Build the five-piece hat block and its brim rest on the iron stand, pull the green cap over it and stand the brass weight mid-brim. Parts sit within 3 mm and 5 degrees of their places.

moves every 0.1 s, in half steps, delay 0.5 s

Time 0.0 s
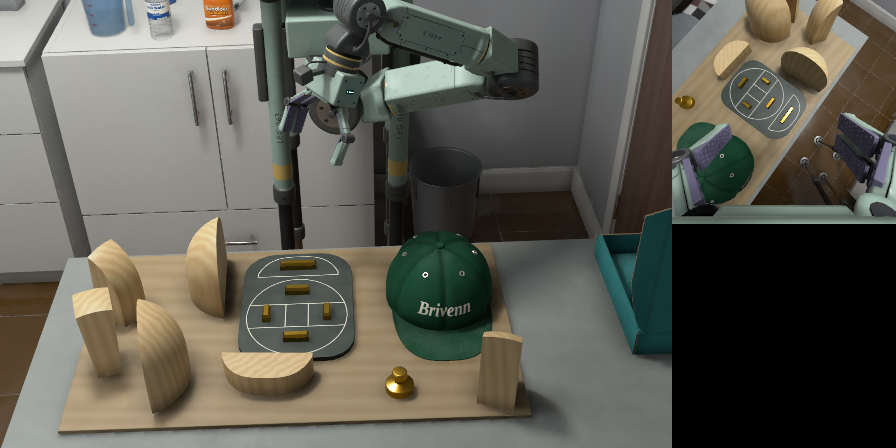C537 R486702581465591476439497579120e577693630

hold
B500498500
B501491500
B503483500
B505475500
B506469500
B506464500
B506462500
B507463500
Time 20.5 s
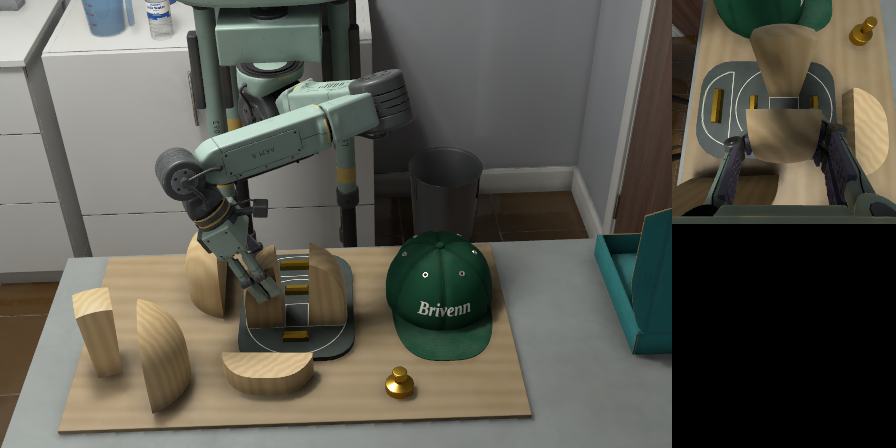C537 R466744546547588501503500400058e516685588

R481464498
R467440496498500501500
R459426493495502504503
R455422486493502508500
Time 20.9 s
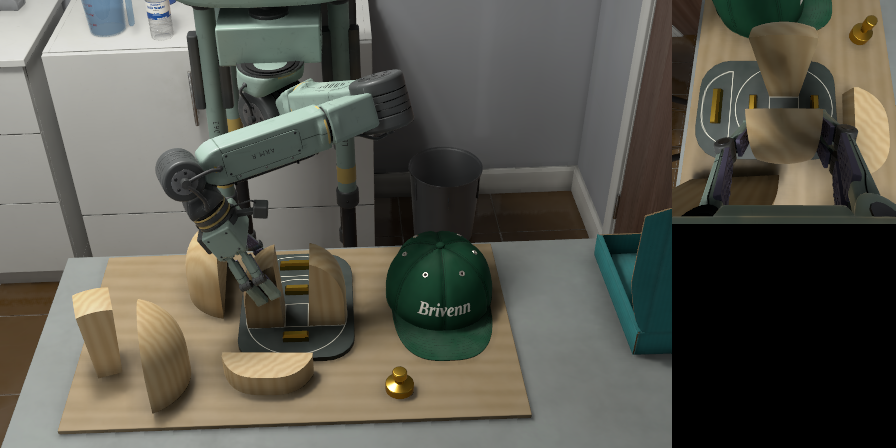C537 R466744546547588501503500400071e516685588

R458430478487504511500
R472458465482506518500e504500503
R487492451476508523500
R503524429474510524500
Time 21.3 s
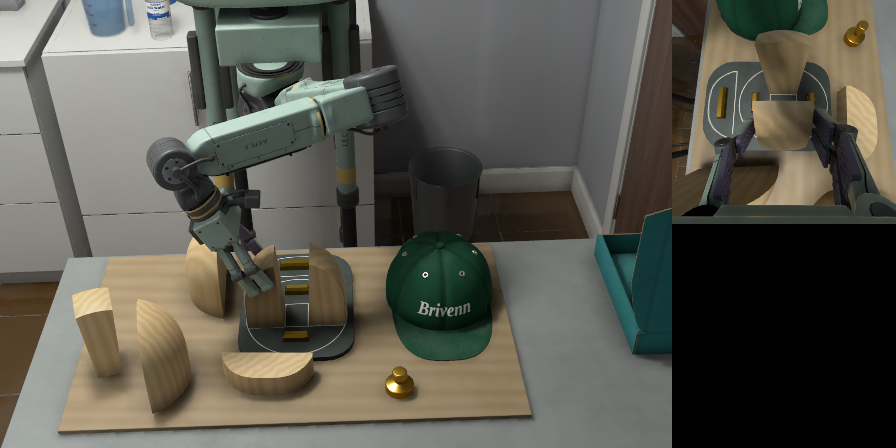C537 R462737546547588501503499400071e513681588

R510542412478510520500
R514552402495506504500
R516554405514500488500
R517554421527496478500
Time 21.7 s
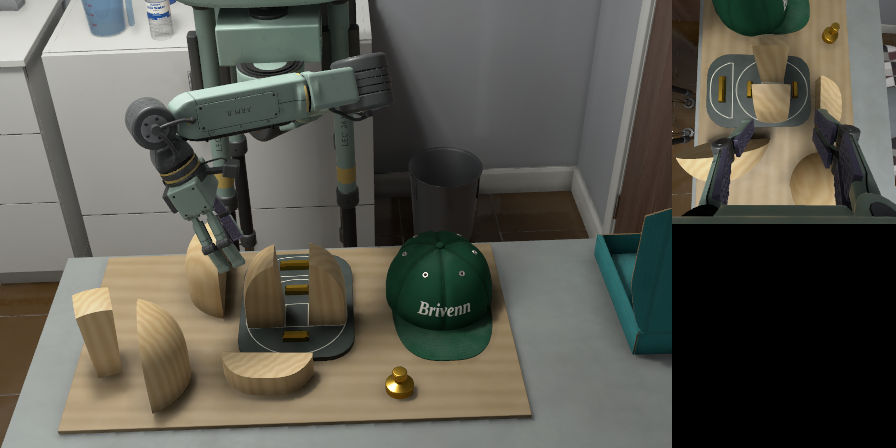C537 R453723541539592491500490400074e509677588

R520556441528496475500
R525560465519498480500
R529562481512498488500
R525552492505500493500
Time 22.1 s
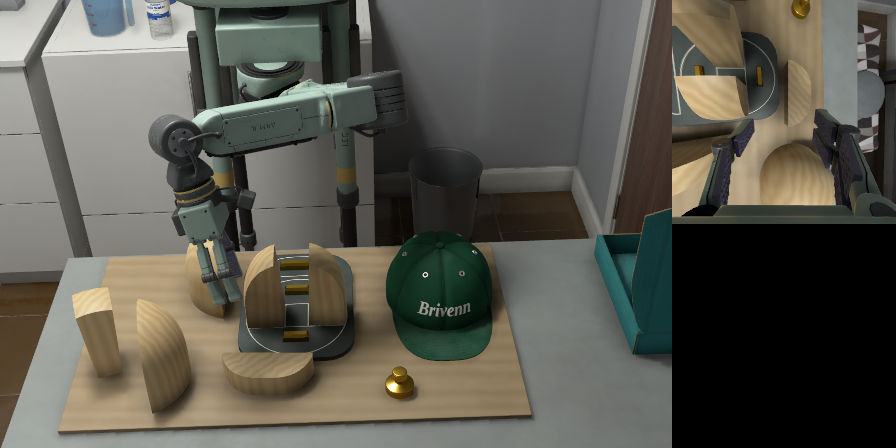C537 R455730523526594478497478402074e513684586

R520538495501500497500
R511520499
hold
hold
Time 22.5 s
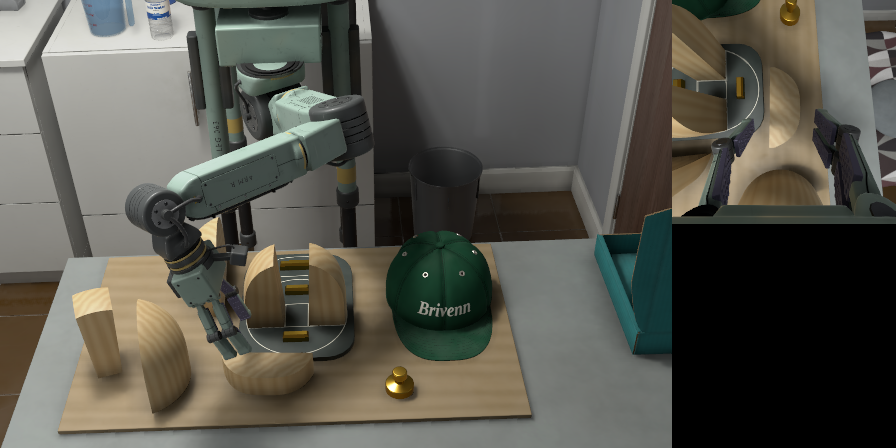C537 R458742510541591496497497400074e499690575

R504512500
R512526501
R519538502
R521542501
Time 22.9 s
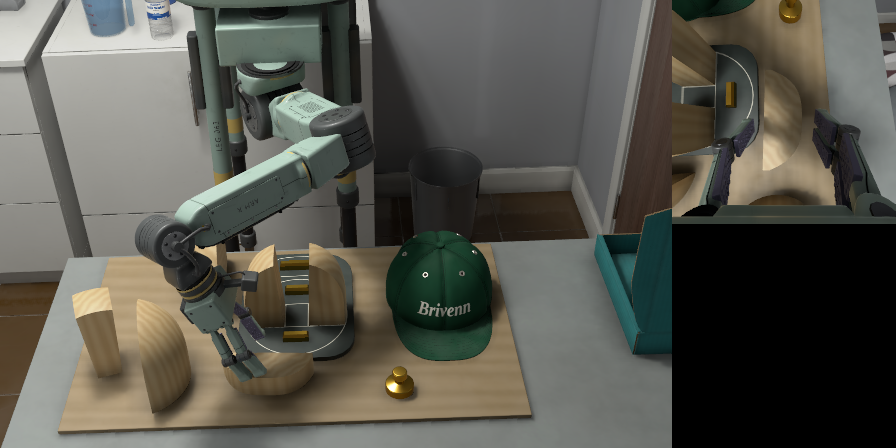C537 R463750509543590499498500400074e500694574

R518538500
R511526499
R506512499500502500500
R503504501
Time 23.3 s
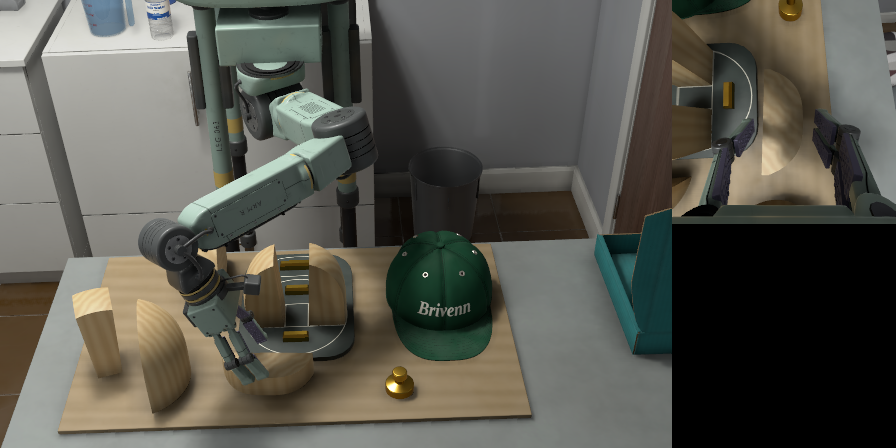C537 R464753509544590499498500400074e501695574

hold
R500500500500500500460
R500500500500500500460
R500500500500500500460
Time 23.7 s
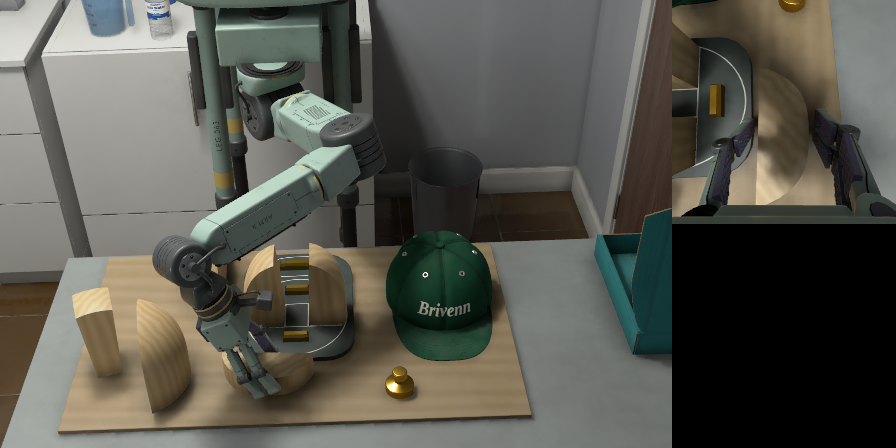C537 R467760509544590499498500400074e504698574

R500500500500500500460
R500500500500500500460
R500500500500500500490
R500500500500500500490
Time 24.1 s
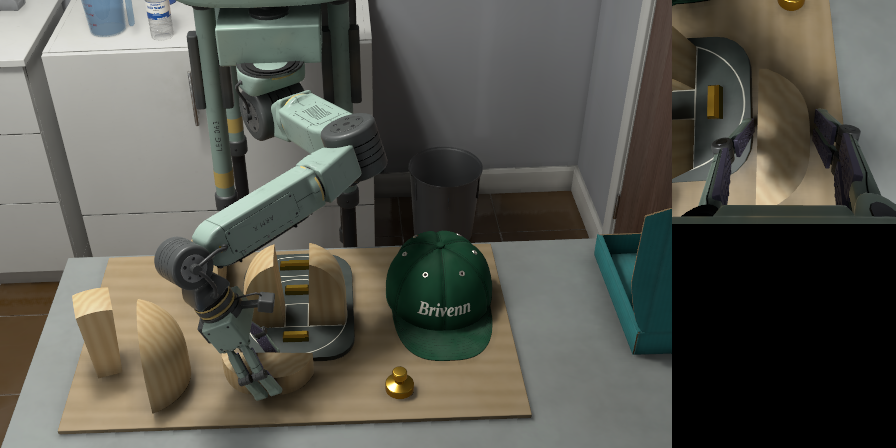C537 R468761509544590498497500400073e504698575

R500500500500500500490
hold
hold
hold
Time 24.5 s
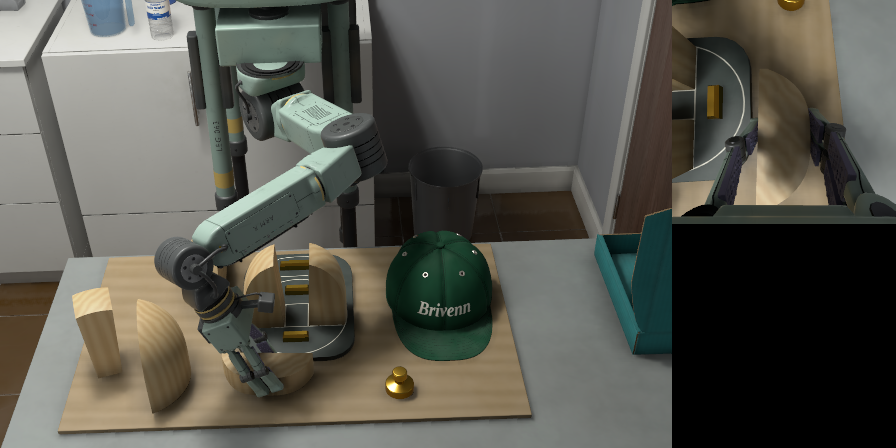C537 R468761509544590498497500400055e504698575

hold
R500480500
R500456500
R500424500
R500402500e488460508
R499384507500510500500e495452518
